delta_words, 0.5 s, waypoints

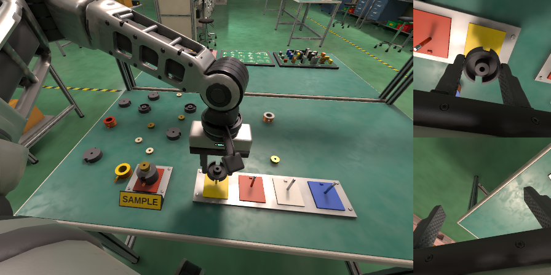R 469 119 -60, -1 100 0, -82 -1 58, 110. L 25 324 227, 0 100 0, -100 0 9, 48. Base. Head 24 45. Camera 401, 0 70 71, 100 0 0

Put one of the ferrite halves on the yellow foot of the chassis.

R right 0 L down 13 tipaway 0 close 4 E499500
